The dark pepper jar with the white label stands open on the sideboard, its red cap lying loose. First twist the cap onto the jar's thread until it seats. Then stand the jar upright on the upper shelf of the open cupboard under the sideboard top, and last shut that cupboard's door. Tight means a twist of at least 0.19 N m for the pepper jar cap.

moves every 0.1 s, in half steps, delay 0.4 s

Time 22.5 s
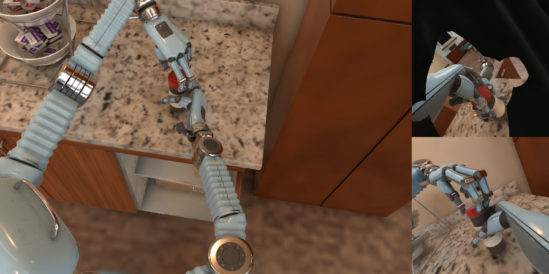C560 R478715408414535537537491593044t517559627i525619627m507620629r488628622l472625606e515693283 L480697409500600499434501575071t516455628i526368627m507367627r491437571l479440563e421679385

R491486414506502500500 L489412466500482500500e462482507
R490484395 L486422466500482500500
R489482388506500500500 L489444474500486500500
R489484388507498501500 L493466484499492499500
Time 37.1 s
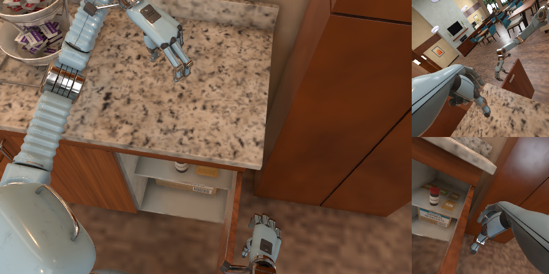C560 R538771315477597500537509592072t516545628i525633628m506633627r489634622l472637606e516741211 L476676399500600499422501562071t516455628i526368627m507368627r491437571l479440563e414681388

hold
R490498501
R479498504
R460500511503498500500
R446502519507494501500
R443504525511492503500
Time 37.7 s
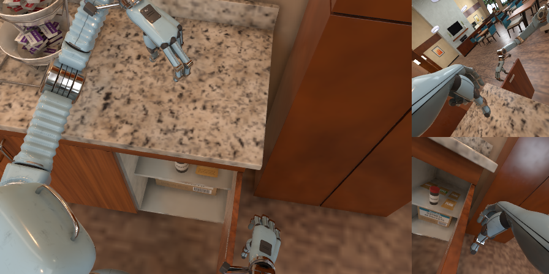C560 R539772315478597500537509592072t516545628i525633628m506633627r489634622l472637606e515742210 L476676400500600499422501562071t516455628i526368627m507368627r491437571l479440563e414681388

R440504530513490504500
R447504532513490504500
R454504531513490504500
R457504531514490503500
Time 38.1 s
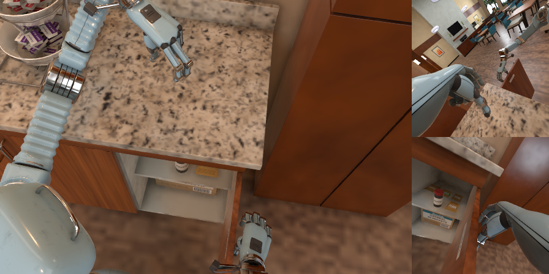C560 R531772318478597502535506593072t515545628i525633628m506633627r489634622l472637606e514744211 L476676400500600499422501562071t516455628i526368627m507368627r491437571l479440563e414681388

R460504528514490503500
R461504529514490503500i501501500
R461506529514490503500
R460506531514492503500
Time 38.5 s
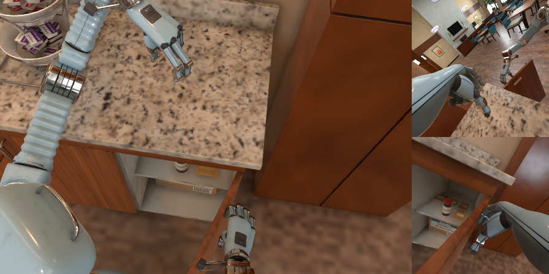C560 R519773325474596509529498596072t516545628i524632628m506633627r489634622l472637606e510750213 L476676399500600499422500562071t516455628i526368627m507368627r491437571l479440563e414681388

R460504533514492503500
R460504536514492503500
R460506539513492502500
R460506542513492502500i500501499
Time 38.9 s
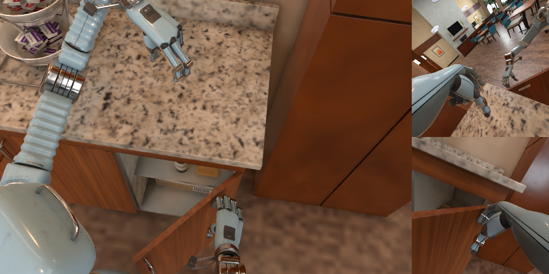C560 R512774331472595516522490597072t516545628i525633628m506633627r489634622l472637606e507755215 L476676400500600499422501562071t516455628i526368627m507368627r491437571l479440563e414681388

R461504543513492502500
R464504543513494502500
R468504542511494500500i500500501
R474502536508496500500i500499501
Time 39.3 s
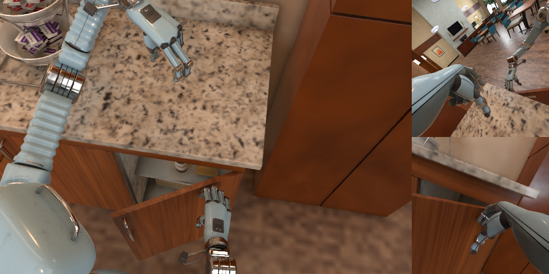C560 R502775340468591525516479597072t516545628i525633628m506633627r489634622l472637606e503760220 L476676400500600499422500562071t516455628i526368627m507368627r491437571l479440563e414681388

R478502532507496501500e484514530
R483502528507498501500e486512525
R487500524
R494500517503500500500
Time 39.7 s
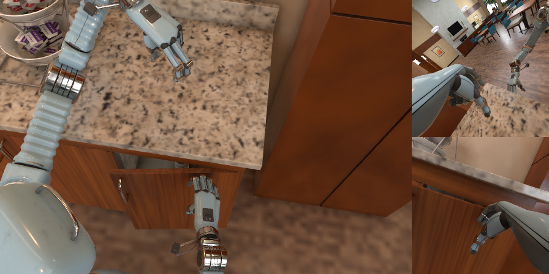C560 R494776350466588532511470595073t516545628i525634627m506633627r489634622l472637606e500763228 L476676400500600499422500562071t516455628i526368627m507368627r491437571l479440563e414681388

R497500508
R494502494
R492502477m500504500 L499500501
R491500453
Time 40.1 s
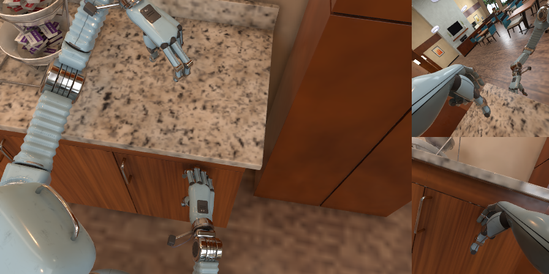C560 R490776357464587535510466594072t516545628i525633628m506633628r489634622l472637606e497765233 L476676400500600499422500562071t516455628i526368627m507368627r491437571l479440563e414681388

R491498436
R494500445m500499500
R495500463500498500500 L500500500
R496500482 L499500501
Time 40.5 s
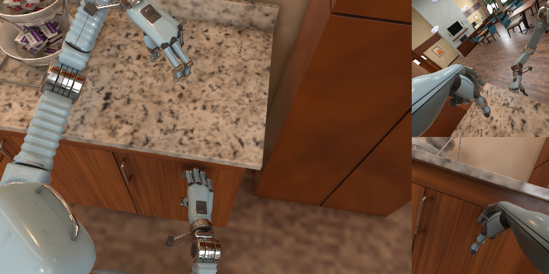C560 R489777356465586536510465593072t516545628i525633628m506633628r489634623l472637606e496766232 L476676400500600499422501562071t516455628i526368627m507368627r491437571l479440563e414681388

hold
hold
hold
R501500499
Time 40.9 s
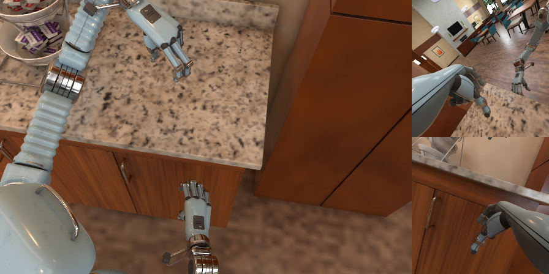C560 R487776345465586536509465593072t516545628i525633628m506633628r489634623l472637606e495765220 L476676399500600499422501562071t516455628i526368627m507368627r491437571l479440563e414681388

hold
hold
hold
hold
hold
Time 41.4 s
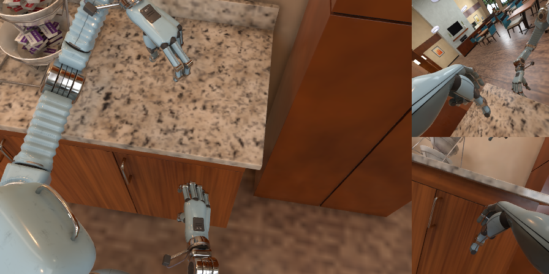C560 R487777344464586535509465593072t516545628i525633628m506633628r489634623l472637606e495765220 L476676400500600499422501562071t516455628i526368627m507368627r491437571l479440563e414681388

hold
hold
hold
hold
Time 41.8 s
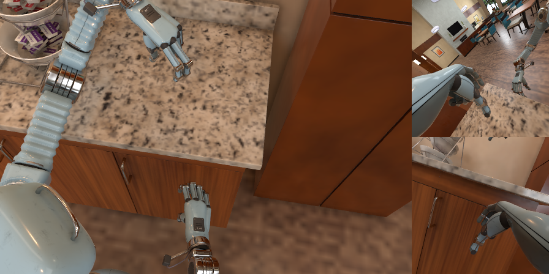C560 R487777344464586535509465593072t516545628i525633628m506633628r489634623l472637606e495765220 L476676400500600499422501562071t516455628i526368627m507368627r491437571l479440563e414681388

hold
hold
hold
hold
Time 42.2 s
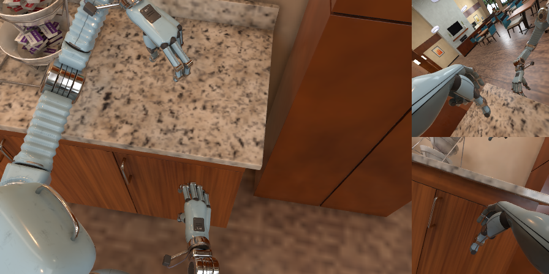C560 R487777344464586535509465593072t516545628i525633628m506633628r489634623l472637606e495765220 L476676400500600499422501562071t516455628i526368627m507368627r491437571l479440563e414681388

done
